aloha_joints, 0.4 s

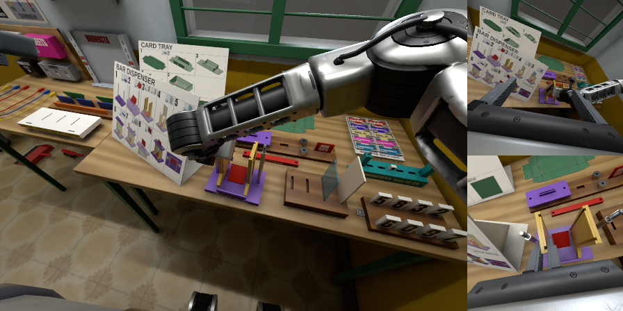R joints 98 -9 -112 91 -117 81 117, 448 87 163, 59 -11 -80, -18 -98 0, 10. L joints 17 60 51 137 -79 100 30, 320 315 446, 77 -41 -50, -33 -91 24, 110. Torso joints 435. Base. Camera 118 10 526, 65 8 -75, 12 -99 0
[0.292, 1.040, 0.887, 2.391, -1.384, 1.745, 0.523, 1.00, 1.714, -0.163, -1.959, 1.589, -2.038, 1.418, 2.051, 0.09, 0.435, 0.000, 0.000, 0.000]

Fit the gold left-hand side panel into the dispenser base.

[0.292, 1.039, 0.888, 2.391, -1.384, 1.746, 0.524, 1.00, 1.704, -0.167, -1.968, 1.588, -2.048, 1.415, 2.059, 0.00, 0.435, 0.000, 0.000, 0.000]
